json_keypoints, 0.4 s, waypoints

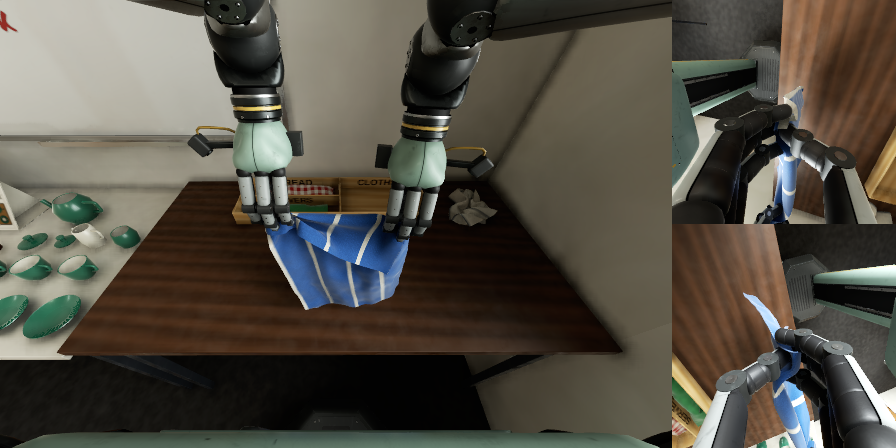R 396 -110 338, -24 4 -97, -96 15 24, 0, tips 0 -2 143, 23 0 143, 0 14 148, -23 0 143. L 400 99 359, -24 0 -97, 97 0 -24, 0, tips 0 4 142, 23 -1 143, 0 -14 148, -23 -3 144. Base. Head 0 46. Camera 135 0 616, 69 0 -72, 0 -100 0
{"right": {"points": [424.2, -115.2, 454.5, 405.4, -111.8, 335.6, 386.2, -108.7, 340.4], "thumb": [0.0, -2.1, 142.9], "index": [23.0, 0.3, 142.9], "middle": [0.0, 14.5, 148.5], "ring": [-23.0, -0.1, 142.9]}, "left": {"points": [429.1, 99.3, 475.3, 409.8, 99.0, 356.4, 390.2, 99.0, 361.3], "thumb": [0.0, 4.3, 142.0], "index": [23.0, -1.4, 143.3], "middle": [0.0, -13.7, 147.7], "ring": [-23.0, -3.1, 144.4]}, "base": [0.0, 0.0, 0.000], "head": [0.000, 0.799]}

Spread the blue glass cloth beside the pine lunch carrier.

{"right": {"points": [399.9, -113.1, 432.8, 374.6, -115.1, 315.1, 356.0, -110.4, 320.7], "thumb": [0.0, 8.2, 137.6], "index": [23.0, 0.4, 142.8], "middle": [0.0, -0.9, 142.9], "ring": [-23.0, -0.4, 142.7]}, "left": {"points": [405.5, 95.9, 463.9, 379.2, 94.7, 346.4, 360.2, 94.8, 352.3], "thumb": [0.0, -4.8, 137.3], "index": [23.0, -0.9, 143.1], "middle": [0.0, -1.2, 143.2], "ring": [-23.0, -1.5, 143.4]}}
